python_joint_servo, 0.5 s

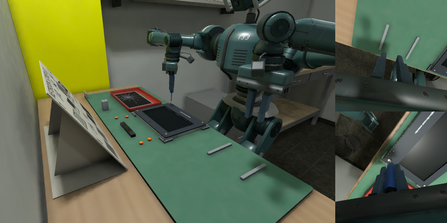R joints 95 41 -89 125 -85 91 119, 348 -121 122, 0 0 -100, 57 82 0, 17. L joints 121 77 -108 115 -79 98 -130, 374 360 182, 0 0 -100, 21 -98 0, 22. Torso joints 387. Base. Camera 793 647 392, -44 -80 -41, -88 48 2
right.servo_j([1.651, 0.710, -1.557, 2.178, -1.487, 1.593, 2.072])
right.gripper.move(0.017)
left.servo_j([2.110, 1.344, -1.881, 2.010, -1.372, 1.718, -2.264])
left.gripper.move(0.022)
torso.move(0.387)
base.move(0.000, 0.000, 0.000)

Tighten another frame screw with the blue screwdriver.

right.servo_j([1.657, 0.350, -1.557, 2.003, -1.478, 1.576, 2.000])
right.gripper.move(0.000)
